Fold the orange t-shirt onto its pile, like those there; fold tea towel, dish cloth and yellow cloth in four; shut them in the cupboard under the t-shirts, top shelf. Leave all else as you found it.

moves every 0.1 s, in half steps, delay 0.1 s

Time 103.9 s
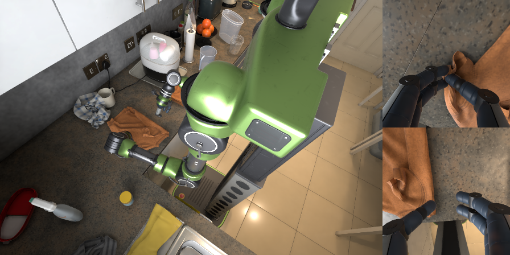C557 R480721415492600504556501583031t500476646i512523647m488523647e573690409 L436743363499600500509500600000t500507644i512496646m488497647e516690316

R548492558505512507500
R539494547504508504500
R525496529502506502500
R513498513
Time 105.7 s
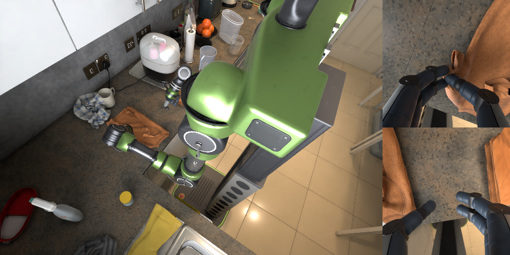C557 R488719426489599507562501578031t500476646i512523647m488523647e582690406 L439731366500600500517500599000t500507644i512496646m488497647e515690316

L521468528500512500500
L523474531500514500500
L525480533500514498500
L526484535500516500500
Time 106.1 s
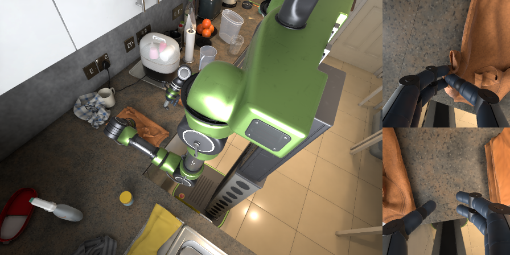C557 R488719426489599507562501578031t500476646i512523647m488523647e582690406 L442726371500600500524500597000t500507644i512496646m488497647e514690317

L528486535500518500500
L528490535500518500500i500521488
L528494537502518498500
L526500537502518498500
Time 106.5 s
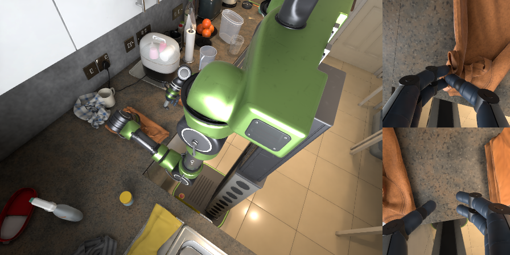C557 R488719426489599507562501578031t500476646i512523647m488523647e582690406 L447723377500600500534500594000t500507644i512496646m488497647e513690318

L526506535500518500500
L526512535500518500500
L524516535500518500500
L524520535502518500500
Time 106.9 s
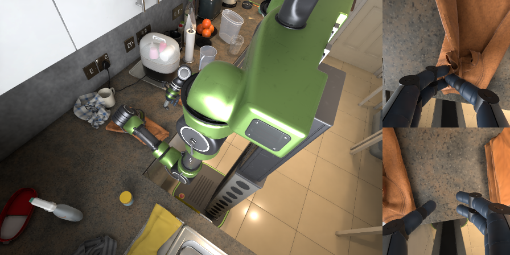C557 R488719426489599507562501578031t500476646i512523647m488523647e582690406 L451725384500600500545500590000t500507644i512496646m488497647e512690320

L523522533502516500500
L523526529500516500500
L519530526500514500500
L518534522500514500500
